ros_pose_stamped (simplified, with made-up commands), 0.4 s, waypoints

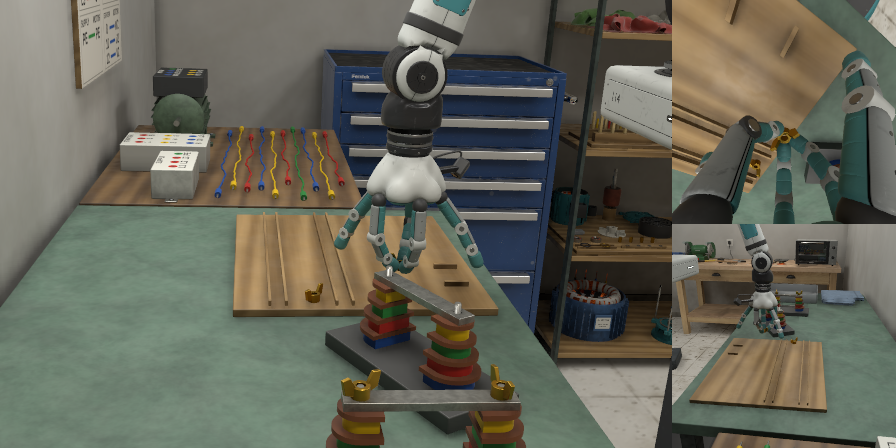R 478 44 70, 0 0 -100, 38 92 0, 12, tips 0 -14 146, 97 -32 141, 8 12 146, -8 11 146, -95 -31 143. Base. Camera 671 1071 451, -9 -95 -31, -100 9 4
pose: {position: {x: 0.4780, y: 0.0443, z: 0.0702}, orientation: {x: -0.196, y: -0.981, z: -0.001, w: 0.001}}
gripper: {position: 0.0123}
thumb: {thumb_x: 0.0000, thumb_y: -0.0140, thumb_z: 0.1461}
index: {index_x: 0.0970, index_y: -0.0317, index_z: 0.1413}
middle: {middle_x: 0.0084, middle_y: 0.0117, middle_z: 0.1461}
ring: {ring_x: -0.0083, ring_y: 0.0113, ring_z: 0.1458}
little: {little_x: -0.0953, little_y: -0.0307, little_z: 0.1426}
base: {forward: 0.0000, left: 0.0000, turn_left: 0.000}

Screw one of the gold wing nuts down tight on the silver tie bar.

pose: {position: {x: 0.4789, y: 0.0447, z: 0.0744}, orientation: {x: -0.194, y: -0.981, z: -0.001, w: 0.001}}
gripper: {position: 0.0000}
thumb: {thumb_x: 0.0000, thumb_y: -0.0062, thumb_z: 0.1417}
index: {index_x: 0.0907, index_y: -0.0293, index_z: 0.1440}
middle: {middle_x: 0.0044, middle_y: 0.0057, middle_z: 0.1426}
ring: {ring_x: -0.0048, ring_y: 0.0060, ring_z: 0.1424}
little: {little_x: -0.0897, little_y: -0.0292, little_z: 0.1449}
